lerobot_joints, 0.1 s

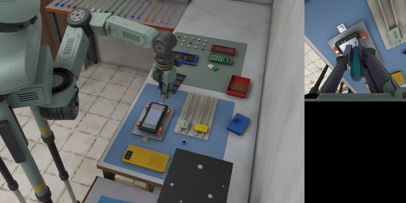R joints -78 109 80 120 69 89 -73, 616 102 104, 0 0 -100, 50 -86 0, 12. Torso joints 606. Base. Camera 399 -782 926, 14 71 -69, 98 -19 -1
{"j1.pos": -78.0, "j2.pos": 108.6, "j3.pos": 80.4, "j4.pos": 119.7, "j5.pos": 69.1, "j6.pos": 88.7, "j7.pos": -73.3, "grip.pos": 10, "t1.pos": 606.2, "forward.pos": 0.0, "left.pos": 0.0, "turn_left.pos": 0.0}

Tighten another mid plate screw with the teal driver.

{"j1.pos": -78.0, "j2.pos": 108.6, "j3.pos": 80.5, "j4.pos": 119.7, "j5.pos": 69.2, "j6.pos": 88.6, "j7.pos": -98.3, "grip.pos": 0, "t1.pos": 605.5, "forward.pos": 0.0, "left.pos": 0.0, "turn_left.pos": 0.0}
